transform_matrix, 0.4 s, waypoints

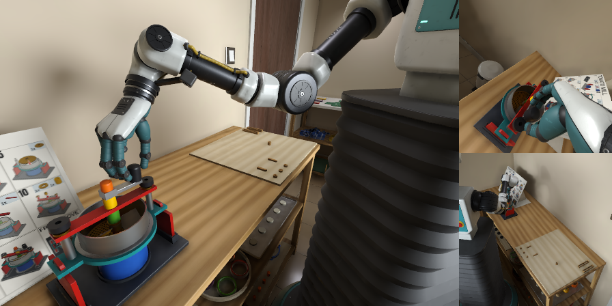R 618 -118 212, 0 -1 -100, 66 75 -1, 35, tips 15 22 125, 24 72 125, 7 72 126, -10 40 66, -21 39 60. Base. Camera 552 308 425, -27 -87 -41, -96 29 2
matrix: -0.752 0.659 -0.004 0.618 0.659 0.752 -0.007 -0.118 -0.001 -0.008 -1.000 0.212; gripper: 0.035; thumb: 0.015 0.022 0.125; index: 0.024 0.072 0.125; middle: 0.007 0.072 0.126; ring: -0.010 0.040 0.066; little: -0.021 0.039 0.060
base: 0.000 0.000 0.000

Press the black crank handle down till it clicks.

matrix: -0.752 0.659 -0.005 0.618 0.659 0.752 -0.007 -0.118 -0.001 -0.008 -1.000 0.212; gripper: 0.015; thumb: 0.015 0.033 0.125; index: 0.024 0.062 0.126; middle: 0.007 0.061 0.126; ring: -0.010 0.040 0.065; little: -0.021 0.039 0.059
